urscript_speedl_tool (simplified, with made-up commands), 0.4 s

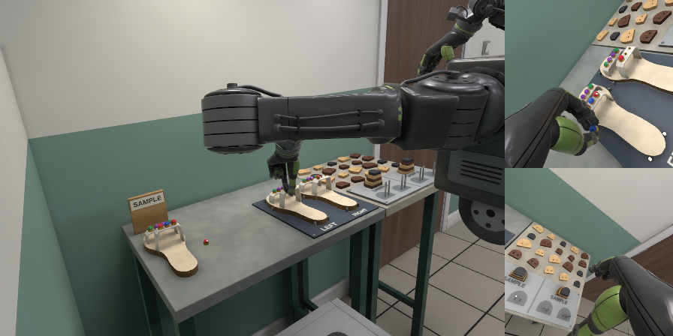R 568 74 1016, 0 100 0, -44 0 90, 96, tips 15 -12 123, 21 106 124, 4 106 125, -13 107 122, -28 104 102. L 84 332 826, 3 100 -2, 16 -2 -99, 6, tips 15 -36 124, 24 -57 126, 7 -57 125, -10 -41 60, -22 -41 54. Camera 424, -2 30 95, 100 7 0

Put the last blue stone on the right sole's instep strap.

right: speedl(in_tool([-0.001, 0.002, 0.001, 0.00, 0.00, 0.00]), a=5)
right: rq_move(0)
right: set_thumb([0.000, 0.000, 0.000])
right: set_index([0.000, 0.000, 0.000])
right: set_middle([0.000, 0.000, 0.000])
right: set_ring([0.000, 0.000, 0.000])
right: set_little([0.000, 0.000, 0.000])
left: speedl(in_tool([0.175, -0.149, -0.034, 0.00, 0.00, -0.16]), a=5)
left: rq_move(255)
left: set_thumb([0.000, 0.000, 0.000])
left: set_index([0.000, 0.000, 0.000])
left: set_middle([0.000, 0.000, 0.000])
left: set_ring([0.000, 0.000, 0.000])
left: set_little([0.000, 0.000, 0.000])
